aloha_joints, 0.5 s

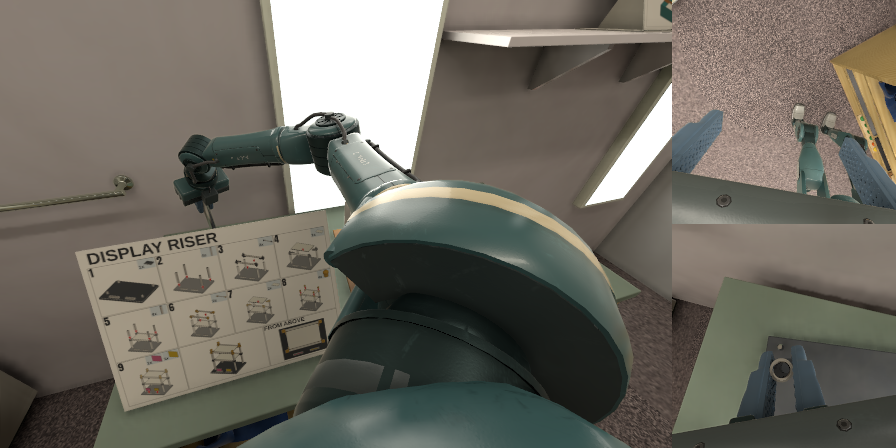R joints 90 52 -102 65 -104 54 40, 645 -454 161, 47 -17 -87, -34 -94 0, 16. L joints 120 68 -107 107 -76 97 -142, 415 340 300, 0 0 -100, 0 -100 0, 110. Torso joints 478. Base. Head -64 38. Camera 68 -77 568, 34 -71 -62, -90 -44 0
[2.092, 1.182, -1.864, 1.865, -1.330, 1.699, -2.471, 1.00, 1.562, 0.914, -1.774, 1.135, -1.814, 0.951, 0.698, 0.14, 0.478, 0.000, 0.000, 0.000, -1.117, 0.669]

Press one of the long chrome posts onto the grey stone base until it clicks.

[2.092, 1.182, -1.864, 1.865, -1.330, 1.699, -2.472, 1.00, 1.530, 0.889, -1.773, 1.101, -1.820, 0.914, 0.696, 0.00, 0.478, 0.000, 0.000, 0.000, -1.117, 0.669]
